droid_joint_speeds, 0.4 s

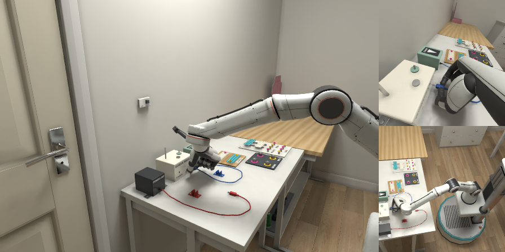R joints -18 47 68 -69 76 115, 829 77 27, 40 1 -91, 1 -100 0, 1, tips 25 49 154, 26 78 157, 9 64 88, -14 61 79, -31 59 72. Torso joints 351. Base. Camera 209 851 528, 62 -74 -28, -77 -64 -2

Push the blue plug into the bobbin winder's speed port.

[0.00, 0.05, -0.08, 0.00, 0.03, -0.04, 1.00, 0.000, -0.002, 0.002, 0.000, 0.005, 0.002, 0.000, 0.000, 0.000, 0.000, 0.000, 0.000, 0.000, 0.000, 0.000, 0.000, 0.000, 0.000, 0.000]
